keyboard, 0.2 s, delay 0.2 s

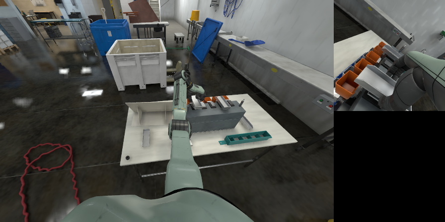R 225 565 686, 10 100 1, 98 -10 15, 51, tips 20 21 149, 30 91 150, 8 90 150, -14 52 67. Base. Head 37 45. Camera 881, 0 71 71, 100 0 0

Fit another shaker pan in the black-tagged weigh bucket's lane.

> x15
